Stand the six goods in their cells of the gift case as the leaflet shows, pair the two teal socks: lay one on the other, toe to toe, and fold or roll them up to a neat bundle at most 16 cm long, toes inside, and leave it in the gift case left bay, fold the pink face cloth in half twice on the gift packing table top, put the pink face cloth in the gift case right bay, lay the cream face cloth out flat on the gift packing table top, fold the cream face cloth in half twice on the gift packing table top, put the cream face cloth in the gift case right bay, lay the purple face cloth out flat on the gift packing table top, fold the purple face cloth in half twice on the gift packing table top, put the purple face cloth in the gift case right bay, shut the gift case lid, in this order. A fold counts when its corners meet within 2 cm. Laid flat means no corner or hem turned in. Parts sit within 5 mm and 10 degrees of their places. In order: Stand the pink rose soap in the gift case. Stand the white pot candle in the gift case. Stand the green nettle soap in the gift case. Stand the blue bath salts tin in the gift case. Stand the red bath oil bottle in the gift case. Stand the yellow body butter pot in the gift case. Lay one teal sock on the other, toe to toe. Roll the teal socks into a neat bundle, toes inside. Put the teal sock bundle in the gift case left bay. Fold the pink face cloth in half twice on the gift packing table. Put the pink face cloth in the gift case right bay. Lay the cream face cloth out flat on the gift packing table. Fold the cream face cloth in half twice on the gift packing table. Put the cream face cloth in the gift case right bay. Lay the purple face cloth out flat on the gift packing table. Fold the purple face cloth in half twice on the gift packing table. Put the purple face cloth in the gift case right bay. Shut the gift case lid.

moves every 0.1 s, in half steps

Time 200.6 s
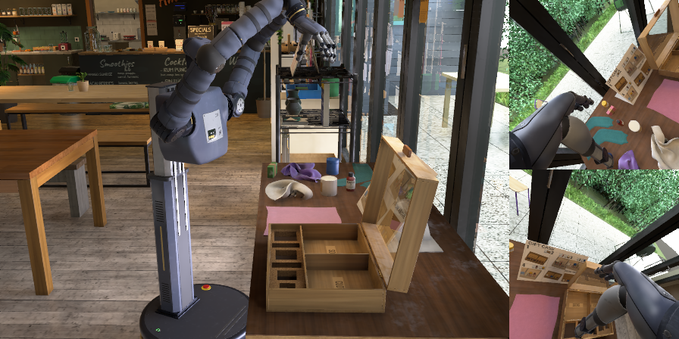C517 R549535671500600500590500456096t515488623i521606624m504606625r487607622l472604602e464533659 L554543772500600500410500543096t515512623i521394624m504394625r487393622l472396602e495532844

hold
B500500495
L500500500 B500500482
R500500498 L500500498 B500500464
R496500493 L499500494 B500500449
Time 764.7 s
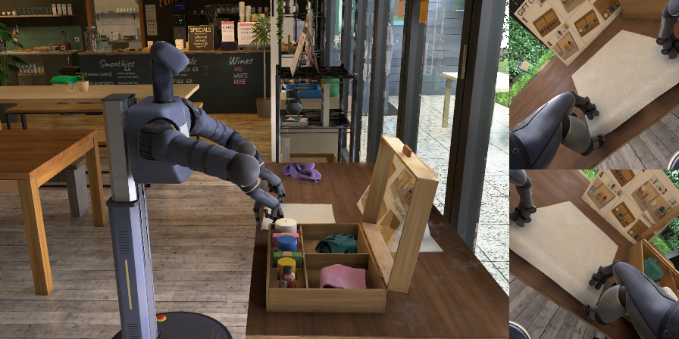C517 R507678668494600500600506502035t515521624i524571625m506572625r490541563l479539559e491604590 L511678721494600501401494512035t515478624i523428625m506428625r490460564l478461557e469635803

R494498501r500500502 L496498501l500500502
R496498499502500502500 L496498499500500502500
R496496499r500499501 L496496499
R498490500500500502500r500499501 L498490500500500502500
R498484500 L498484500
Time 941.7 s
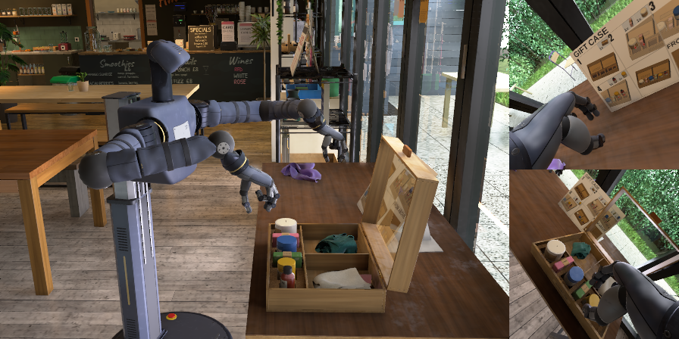C517 R501628579500600500594500534038t515520624i523573625m507574625r490540566l478539560e408590549 L572633717500600500402500482034t515478624i524429625m506429625r490460566l478461560e505598786

B500500585
B500500584
B500500583
B500500582
B500500579
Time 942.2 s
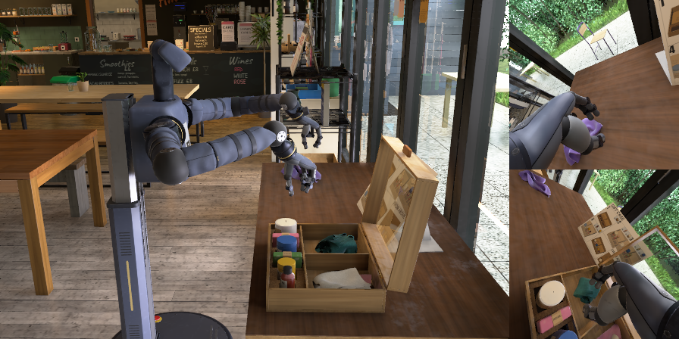C517 R533628619500600500576500564038t515520624i523573625m507574625r490540566l478539560e452590556 L552633773500600500414500449034t515478624i524429625m506429625r490460566l478461560e470598812

B500500576
B500500573
B500500570
B500500566
B500500562
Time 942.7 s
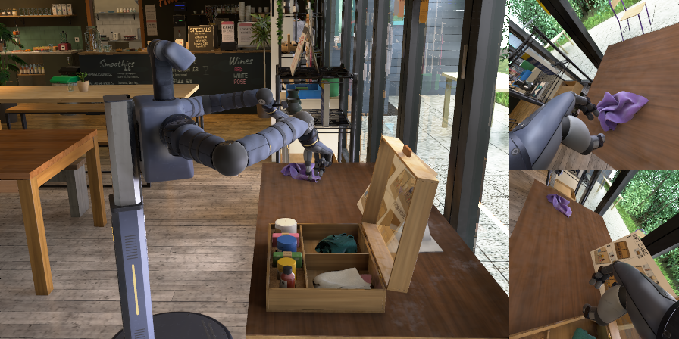C517 R548628656500600500556500583038t515520624i523573625m507574625r490540566l478539560e486590574 L525633809500600500431500428034t515478624i524429625m506429625r490460566l478461560e434598825

B500500557
B500500552
B500500547
R500500497 L501500499 B500500541
B500500535
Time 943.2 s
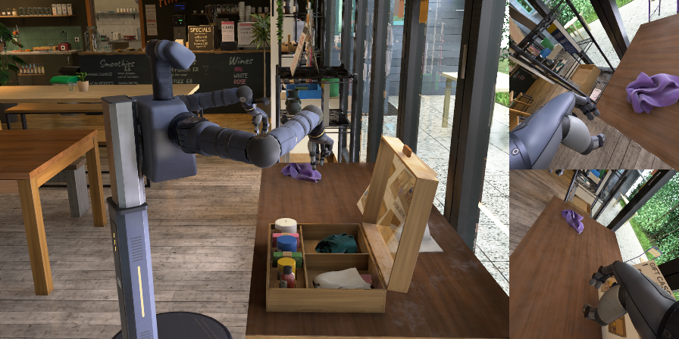C517 R552628683500600500539500592038t515520624i523573625m507574625r490540566l478539560e507590591 L500633830500600500446500416034t515478624i524429625m506429625r490460566l478461560e408598828

B500500529
L500498497 B500500524
B500500518
R500500497 L503498497500502500500 B500500511
hold
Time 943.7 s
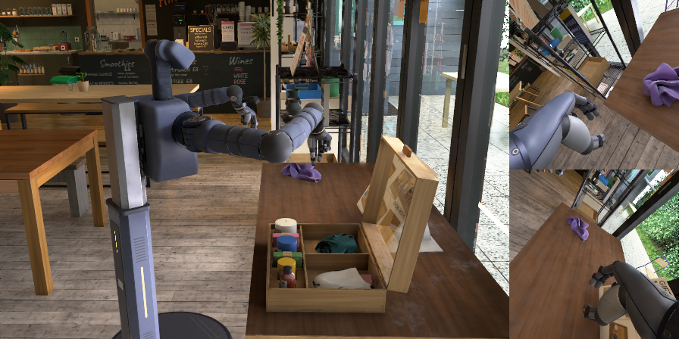C517 R552628695500600500532500595038t515520624i523573625m507574625r490540566l478539560e514590599 L488633836500600500452500412034t515478624i524429625m506429625r490460566l478461560e397598828

hold
hold
hold
hold
L502504499499498496500t500496500i500503500m500503500
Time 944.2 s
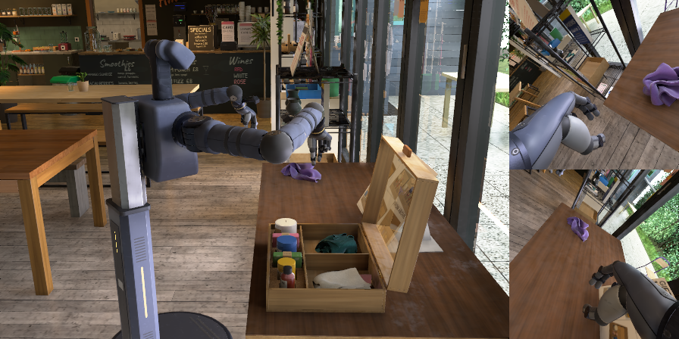C517 R552628695500600500532500595038t515520624i523573625m507574625r490540566l478539560e514590599 L489633836500600500452500412034t515478624i524429625m506429625r490460566l478461560e397598828

L506508495498494494500t500494500i500505500m500505500
L511512494497488490500i500505500m500505500
L516516492496486485500t500495500i500505500m500505500
L518522488495482481500t500496500i500505500m500505500
L520526486494480477500t501500500i500501500m500501500
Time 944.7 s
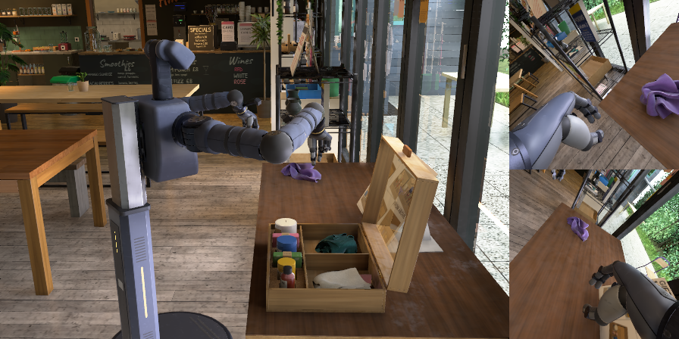C517 R552628695500600500532500595038t515520624i523573625m507574625r490540566l478539560e514590599 L493637834514599497464502407018t515470624i524437625m506437625r490460566l478461560e398602827

L523526487494480477500t501494499i499503499m500503499r500500499l501500499
L523526487494480477500t500498500i500502500m500502500r500500501l501500500
L523526487494478477500t500494498i499504499m500504499r500500499l500500499
L521528485494478477500t501489497i499506499m500506498r500500497l500500498
L521528485494480477500t500501500i500500501m500500501r500500501l500500501
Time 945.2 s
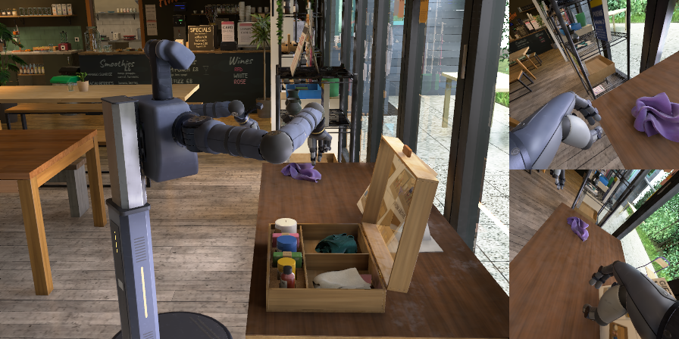C517 R552628695500600500532500595038t515520624i523573625m507574625r490540566l478539560e514590599 L500645830536593496484502401005t516462622i523442624m506442624r490460564l479461558e400609826

L521528485492480475500i501498501m500498501r500500501l500500501
L521526485492478475500t499507502
L523526487494478477500e514524491
L524528485494480477500
L523528484494480477500
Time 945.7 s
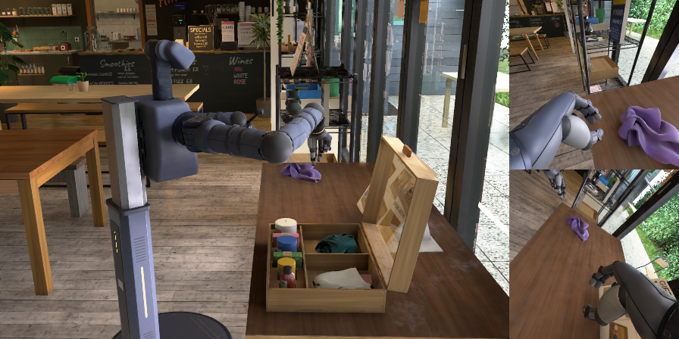C517 R552628695500600500532500595038t515520624i523573625m507574625r490540566l478539560e514590599 L507652826556583499503497400014t515468624i524439626m506439625r490460566l478461560e403617823

L523530484492478478500
L521528485492478478500
L521528485494478477500
L524528485494480477500
L530536486495482478500
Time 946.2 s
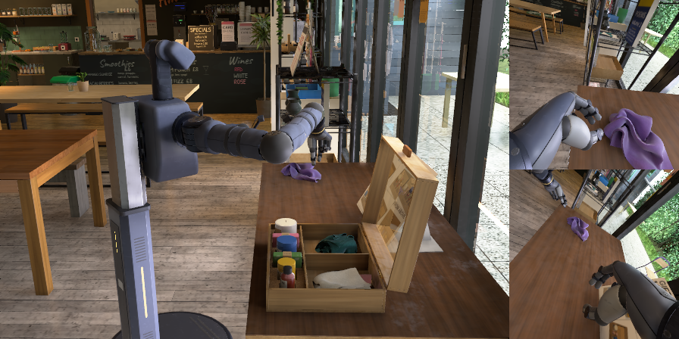C517 R552628695500600500532500595038t515520624i523573625m507574625r490540566l478539560e514590599 L514659822572569507521487403014t515468624i524439626m506439625r490460566l478461560e408626818

L535542489496484483500e532530473
L537546495497490490500e535522476
L535540502499496496500
L525532502
L515518503
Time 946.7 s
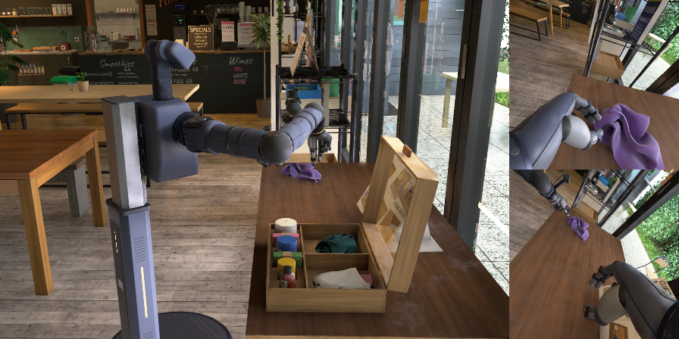C517 R552628695500600500532500595038t515520624i523573625m507574625r490540566l478539560e514590599 L523669822576564510526484405014t515468624i524439626m506439625r490460566l478461560e416633812

L507510502
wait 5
L498500501
hold
hold
hold
L503502500
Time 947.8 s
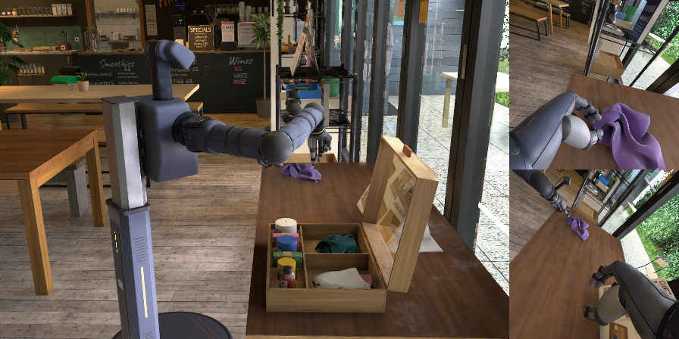C517 R552628695500600500532500595038t515520624i523573625m507574625r490540566l478539560e514590599 L524670822576564510526484405014t515468624i524439626m506439625r490460566l478461560e416633812

L507506502
L513512503
L517516502
L523518502
L525520502
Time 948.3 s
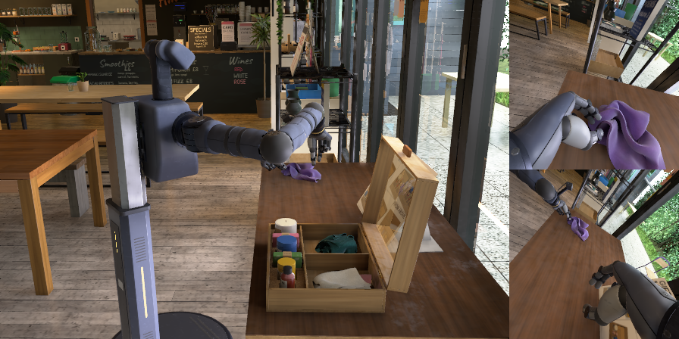C517 R552628695500600500532500595038t515520624i523573625m507574625r490540566l478539560e514590599 L528674823576564510526484405014t515468624i524439626m506439625r490460566l478461560e420634809

L524518504
L518516503
L511510501
L507506499
hold
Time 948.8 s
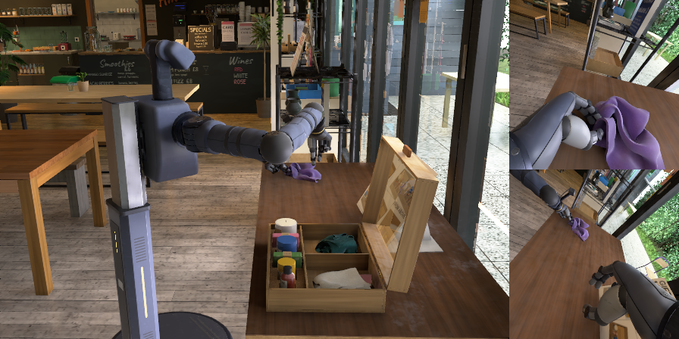C517 R552628695500600500532500595038t515520624i523573625m507574625r490540566l478539560e514590599 L532677823576564510526484405014t515468624i524439626m506439625r490460566l478461560e424635806

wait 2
L502500499t500495500i500506500m500505500
L502500496
Lt500495500i500506500m500505500
Lt500496500i500506500m500505500
Lt500496500i500506500m500505500
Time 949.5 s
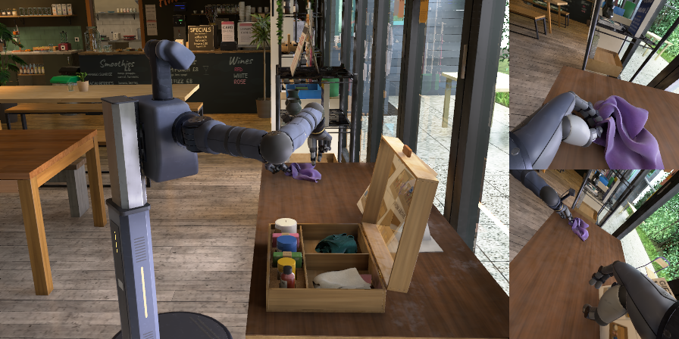C517 R552628695500600500532500595038t515520624i523573625m507574625r490540566l478539560e514590599 L532677823576564510526484405003t515463624i524445626m506444626r490460566l478461560e424635806

Lt500496500i500507499m500505500
Lt500495499i499507498m500506499
Lt500493499m500507499
Lt500495499i499503499m500502499
Lt501488496i498506498m499505497r500500499l501500499
Lt502479492i496510496m499509494r500500497l501500497
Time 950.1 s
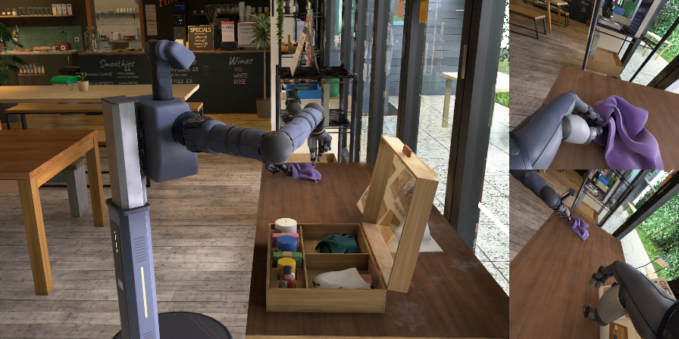C517 R552628695500600500532500595038t515520624i523573625m507574625r490540566l478539560e514590599 L532677823576564510526484405000t515463625i525450626m506447627r490460566l479461559e424635806

Lt502475490i495512495m499512493
Lr500500497
Lr500500497l501500497
Lt503477491
Li498512495r500500497
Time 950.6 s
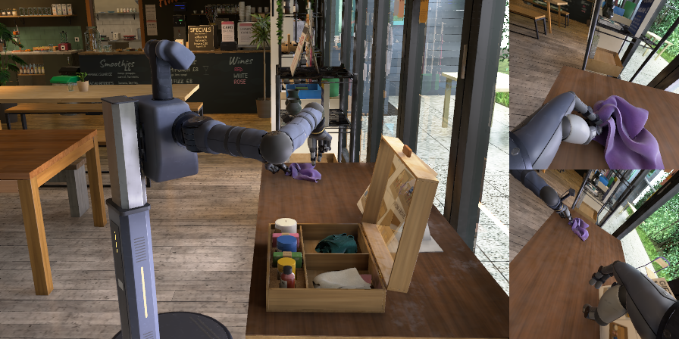C517 R552628695500600500532500595038t515520624i523573625m507574625r490540566l478539560e514590599 L532677823576564510526484405000t514461625i522451625m508448626r490460561l479461555e424635806

Lr500500497l500500498
Ll500500498
Li496511495r500499498l500499498
Lr500499498
Ll500499499
Lr499499499l500499499
Lm497512494
Lr499499499l500499499
Lr500498499
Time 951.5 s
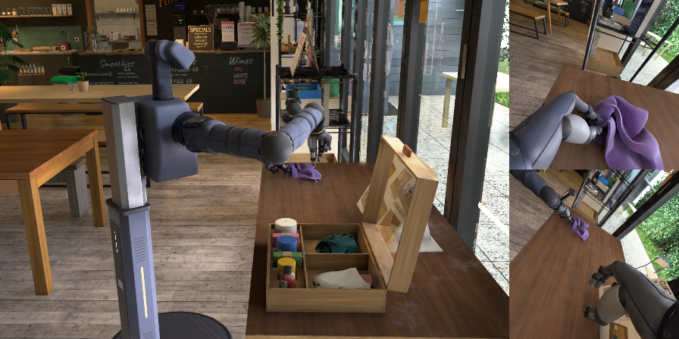C517 R552628695500600500532500595038t515520624i523573625m507574625r490540566l478539560e514590599 L532677823576564510526484405000t515461625i524451625m508448626r490459557l479459551e424635806

hold
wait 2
L497490500500498500500e499490506
L494478502500496497500
L491462505499494496500
L489452506498492494500
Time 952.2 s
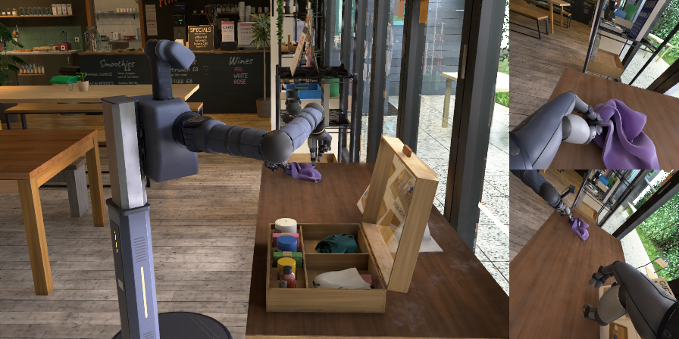C517 R552628695500600500532500595038t515520624i523573625m507574625r490540566l478539560e514590599 L532674823577563512528484405000t515461625i524451625m507448626r490457556l478459551e423634808

L491438505500488490500
L494430499500484487500
L498426494499480486500e511508488
L500428490497478484500e517526473
L500432490499478483500e522530464
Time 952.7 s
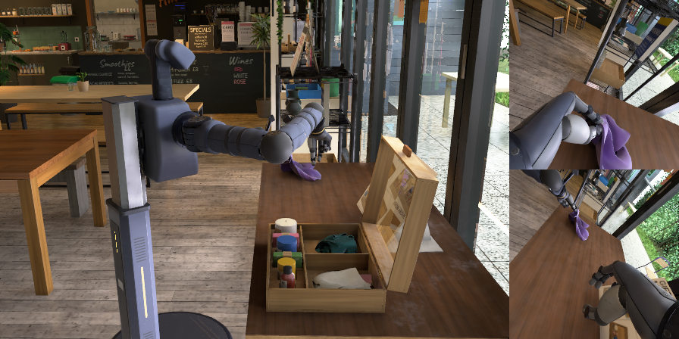C517 R552628695500600500532500595038t515520624i523573625m507574625r490540566l478539560e514590599 L530654823581554524541478411000t515461625i524451625m507448626r490457556l478459551e425635806

L501432492499478483500e528526462
L501430489499478483500e535522458
L500428484499478483500e537516457
L500428482499480486500e537500467
L498430478500482487500e538484479
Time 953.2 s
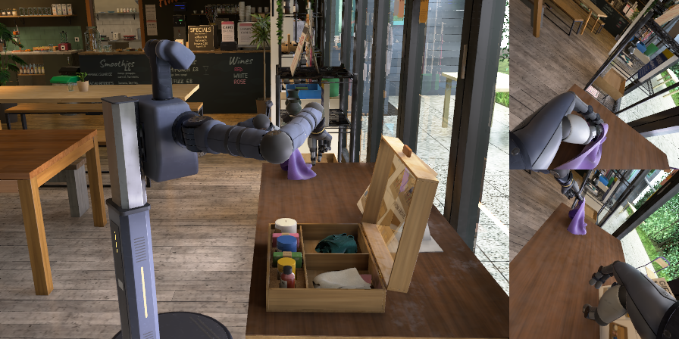C517 R552628695500600500532500595038t515520624i523573625m507574625r490540566l478539560e514590599 L530634820582542539553469421000t515461625i524451625m507448626r490457556l478459551e434639796

L497428477500484487500
L498426476498484488500
L500428474498484488500
L498428476500484487500e537466485
L498428476500486487500e537462488
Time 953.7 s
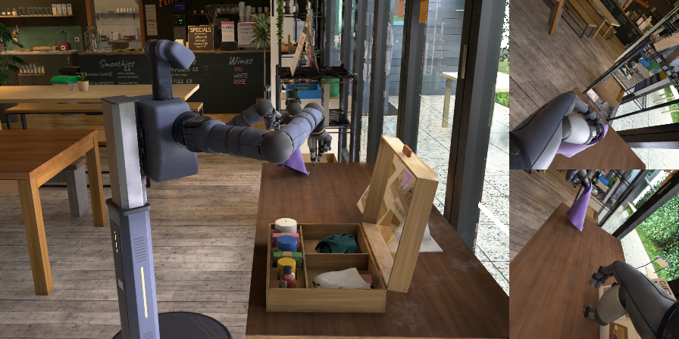C517 R552628695500600500532500595038t515520624i523573625m507574625r490540566l478539560e514590599 L529614814579533551561462430000t515461625i524451625m507448626r490457556l478459551e444632791

L498428476498486488500e539462481
L498428476498484488500e544476456
L498428476500484490500e548492429
L499440477501488492500e542496429
L499452483501490492500e531492443
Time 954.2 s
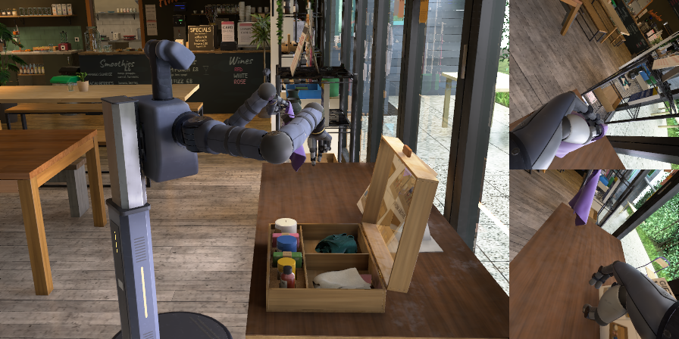C517 R552628695500600500532500595038t515520624i523573625m507574625r490540566l478539560e514590599 L529595808575527560565455439000t514461625i524451625m507448626r490457556l478459551e455626779

L498466491499492493500e519490466
L498480494499494496500e513490479
Le507496489
hold
L500500500
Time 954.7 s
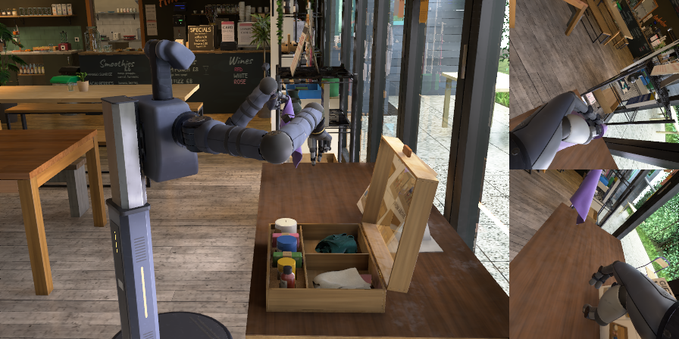C517 R552628695500600500532500595038t515520624i523573625m507574625r490540566l478539560e514590599 L528590806573525563566452442000t514461625i524451625m507448626r490457556l478459551e458624773

hold
hold
hold
hold
hold
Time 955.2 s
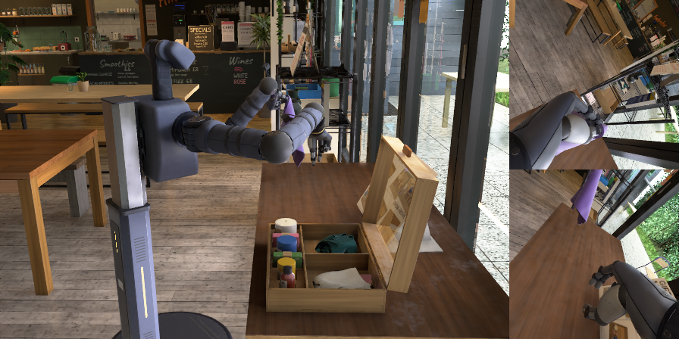C517 R552628695500600500532500595038t515520624i523573625m507574625r490540566l478539560e514590599 L528590806573524563566452442000t514461625i524451625m507448626r490457556l478459551e458625773

hold
hold
hold
hold
hold
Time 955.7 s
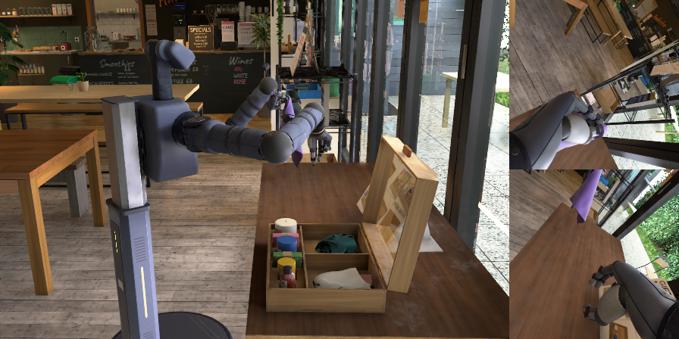C517 R552628695500600500532500595038t515520624i523573625m507574625r490540566l478539560e514590599 L528590806573524563566452442000t514461625i524451625m507448626r490457556l478459551e458625773

hold
hold
hold
hold
hold
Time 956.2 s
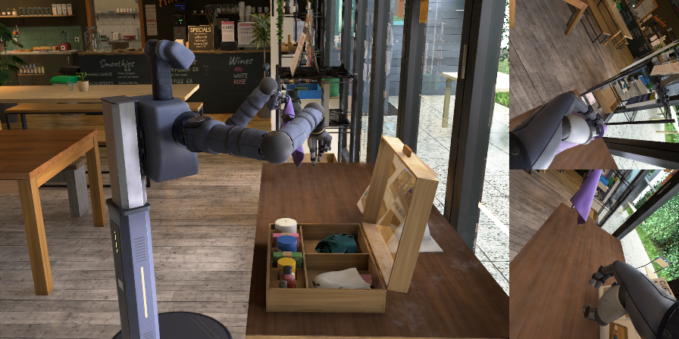C517 R552628695500600500532500595038t515520624i523573625m507574625r490540566l478539560e514590599 L528590806573524563566452442000t514461625i524451625m507448626r490457556l478459551e458625773

hold
hold
hold
hold
hold
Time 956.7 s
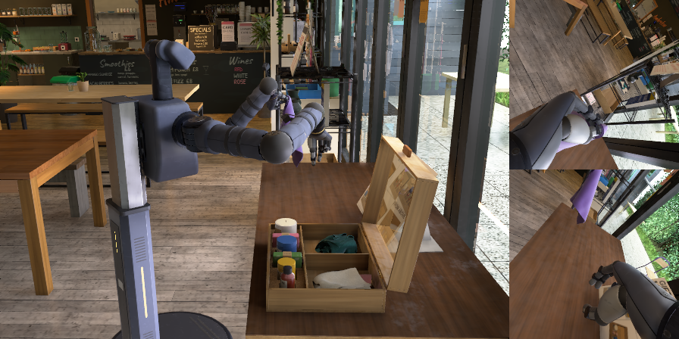C517 R552628695500600500532500595038t515520624i523573625m507574625r490540566l478539560e514590599 L528590806573524563566452442000t514461625i524451625m507448626r490457556l478459551e458625773

hold
hold
hold
hold
hold
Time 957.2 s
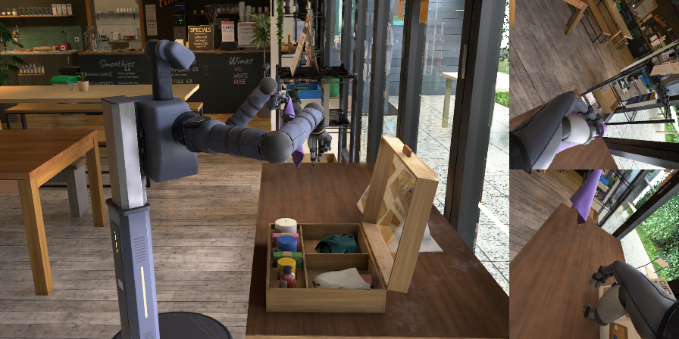C517 R552628695500600500532500595038t515520624i523573625m507574625r490540566l478539560e514590599 L528590806573524563566452442000t514461625i524451625m507448626r490457556l478459551e458625773

hold
hold
hold
hold
hold
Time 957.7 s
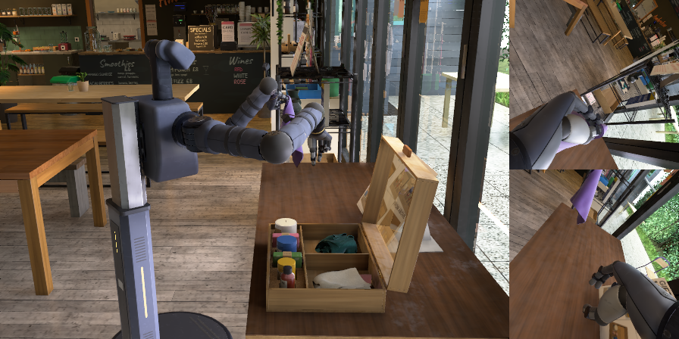C517 R552628695500600500532500595038t515520624i523573625m507574625r490540566l478539560e514590599 L528590806573524563566452442000t514461625i524451625m507448626r490457556l478459551e458625773

hold
hold
hold
hold
hold
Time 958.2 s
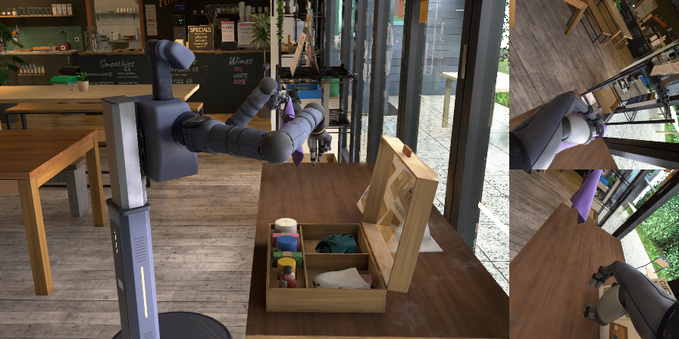C517 R552628695500600500532500595038t515520624i523573625m507574625r490540566l478539560e514590599 L528590806573524563566452442000t514461625i524451625m507448626r490457556l478459551e458625773

hold
hold
R500500503t500497500i500503500m500503500 L500498500503502503500
R499500506503498500500 L497498500507506505500
R499502511504498499500 L497498500510512510500e488504526
